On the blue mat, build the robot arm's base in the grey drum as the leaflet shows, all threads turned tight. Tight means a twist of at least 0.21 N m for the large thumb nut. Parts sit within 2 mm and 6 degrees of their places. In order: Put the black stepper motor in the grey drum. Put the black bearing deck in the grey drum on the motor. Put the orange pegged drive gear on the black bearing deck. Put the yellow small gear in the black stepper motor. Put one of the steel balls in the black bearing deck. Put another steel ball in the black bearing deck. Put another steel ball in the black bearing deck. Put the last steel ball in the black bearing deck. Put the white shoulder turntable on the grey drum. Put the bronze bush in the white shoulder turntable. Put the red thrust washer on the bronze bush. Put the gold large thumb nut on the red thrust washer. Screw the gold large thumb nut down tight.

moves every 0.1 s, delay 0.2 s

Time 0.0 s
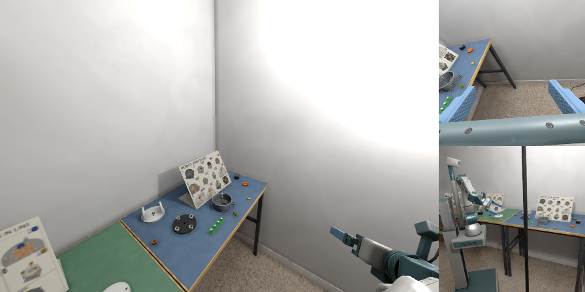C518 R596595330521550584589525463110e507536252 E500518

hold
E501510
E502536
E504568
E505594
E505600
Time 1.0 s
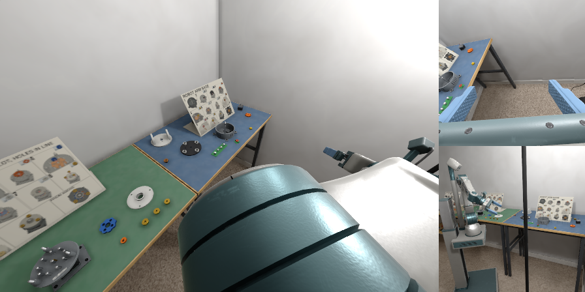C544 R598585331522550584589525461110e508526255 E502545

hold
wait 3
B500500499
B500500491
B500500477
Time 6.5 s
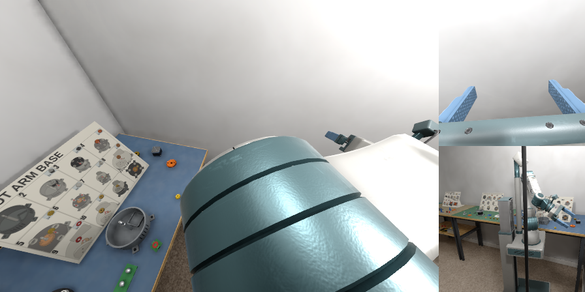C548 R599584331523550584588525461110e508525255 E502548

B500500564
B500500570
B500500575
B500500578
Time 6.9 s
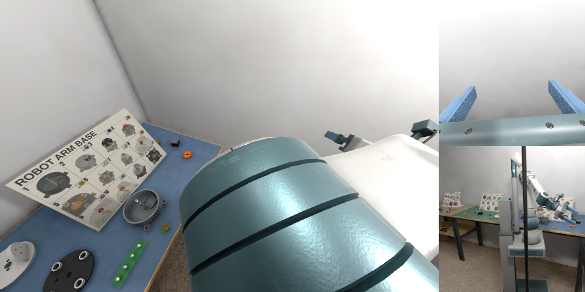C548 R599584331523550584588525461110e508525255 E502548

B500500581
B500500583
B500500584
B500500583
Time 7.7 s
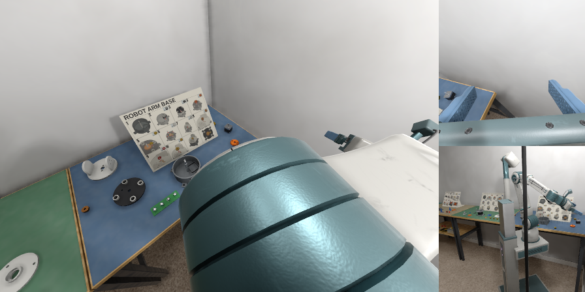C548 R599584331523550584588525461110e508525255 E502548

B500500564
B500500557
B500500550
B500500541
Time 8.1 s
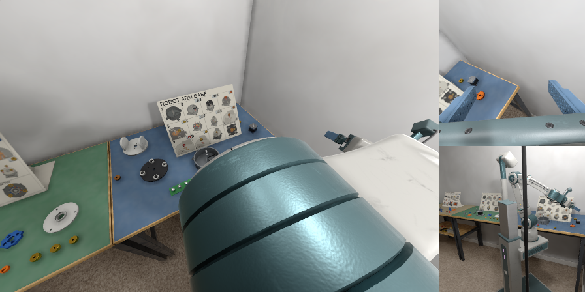C548 R599584331523550584588525461110e508525255 E502548

B500500533
B500500523
B500500514
R501500499
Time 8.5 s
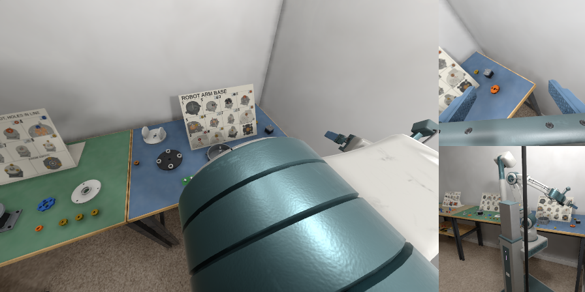C548 R599584331523550584588525461110e508525255 E502548

hold
hold
hold
R501508511499496499500 B500500500
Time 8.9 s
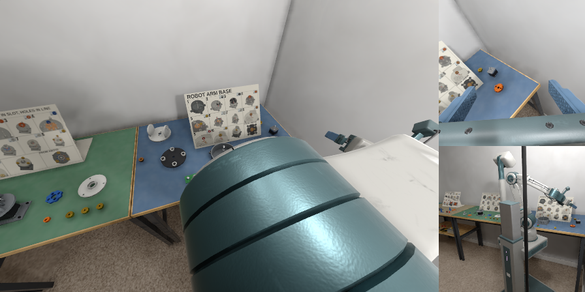C548 R599584331523550584588525461110e508525256 E502548

R501517523498491498500
R502525536497486498500
R500528542497484497500
R497528546498483497500
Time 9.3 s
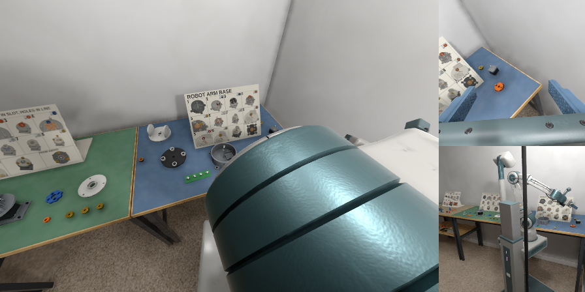C548 R599588336518551584591523466110e514523257 E502548

R495527547498482497500
R494526547498483497500
R494525547498483497500
R493524547498483496500
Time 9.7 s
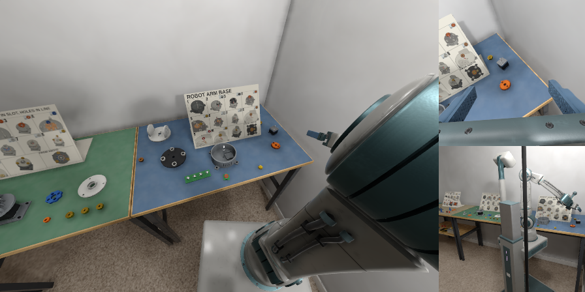C548 R598599355499554584598519489110e538519266 E502548

R493525547498483496460
R492524547498483496460
R491524547499483496466e541519534
R491524547499484496500e538522535
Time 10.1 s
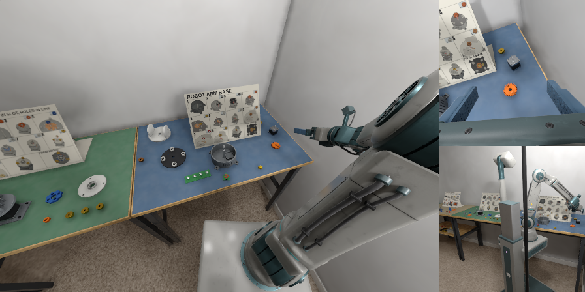C548 R595610375481557580598514514090e558523279 E502548

R492524546499484496500
R491524546499484496500
R491525545500484496500
R492527544500484495500
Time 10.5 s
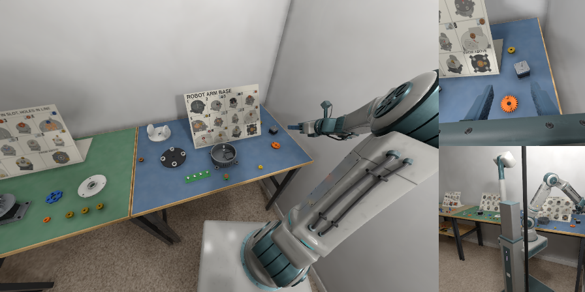C548 R591620395465560572592509538056e574532295 E502548

R493527542500485495500
R494524536501487496500
R496520527501490496500
R499511514
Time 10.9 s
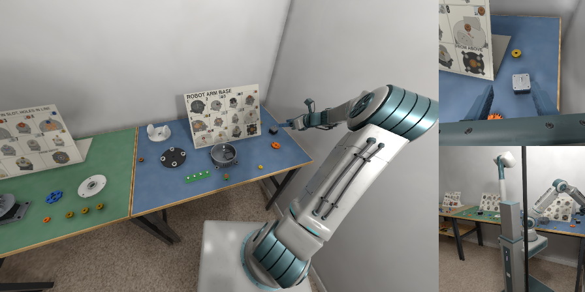C548 R587631414453563561581503559056e583546313 E502548

R500503504501499499500
hold
R500500499500500500500
hold
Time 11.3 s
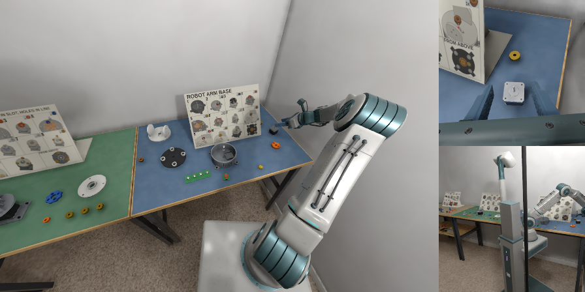C548 R586636422450564558575500566056e585553320 E502548

R500501501500501500500
R498506503500508500500
R496513506500514500500
R493521509500511500500
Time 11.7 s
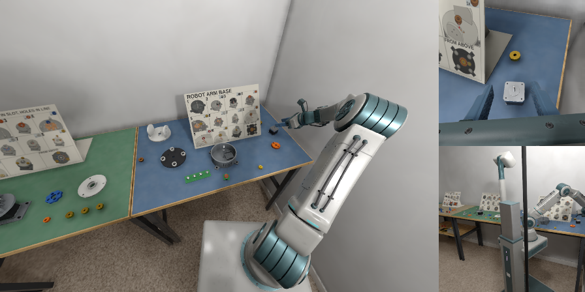C548 R587637422450564558575500566056e585553320 E502548

R492527511
R494526510
R496518506
R497509503
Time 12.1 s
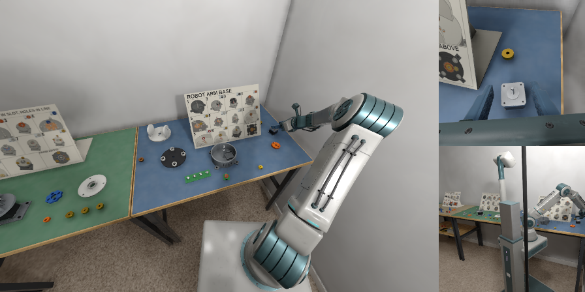C548 R584645425458564564584500555056e585555322 E502548

R499503501
hold
hold
hold
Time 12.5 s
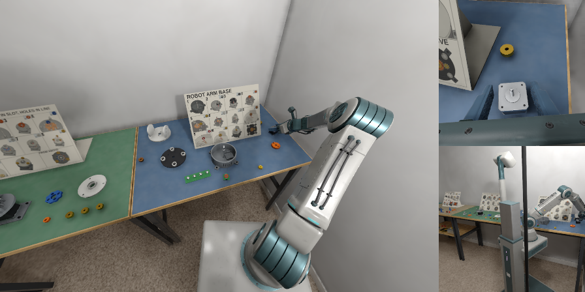C548 R583650427458565564584500555056e586558325 E502548

hold
R500500500500500500460
R500500500500500500460
R500500500500500500460
R500500500500500500490
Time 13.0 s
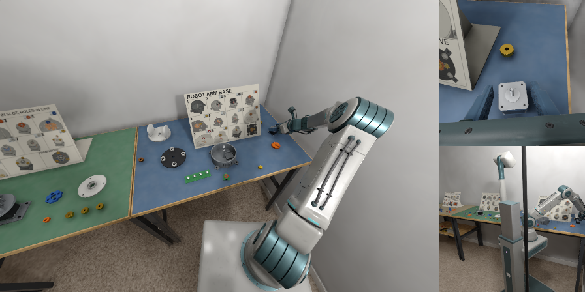C548 R583650427458564564584500555052e586558324 E502548

R500493498500498500490
R500482494500495500490
R495472486501491499500
R487468476500486500500
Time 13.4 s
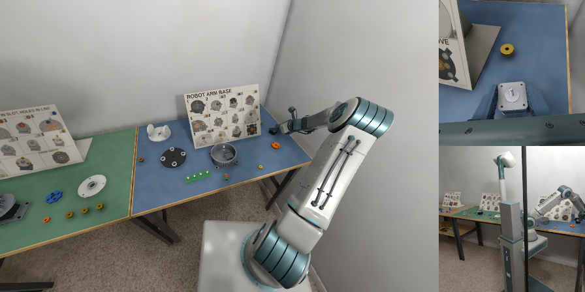C548 R583649427457565563583500555042e586558324 E502548

R478471471500482500500
R470477470500480500500
R463483471500480501500
R459487473500480501500
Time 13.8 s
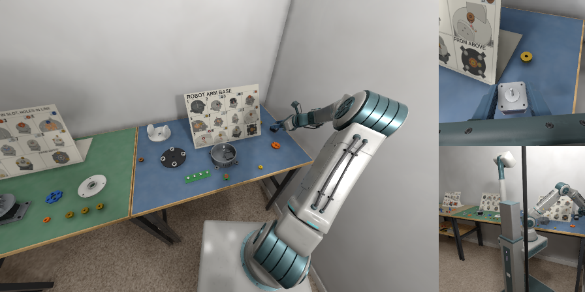C548 R578637418447565555571499570042e583550319 E502548

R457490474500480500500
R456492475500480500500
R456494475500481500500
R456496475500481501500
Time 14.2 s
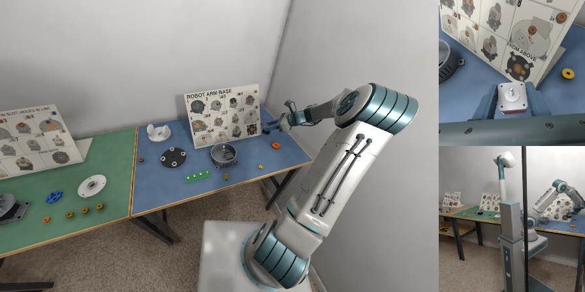C548 R561632406433565537548499588042e578545316 E502548

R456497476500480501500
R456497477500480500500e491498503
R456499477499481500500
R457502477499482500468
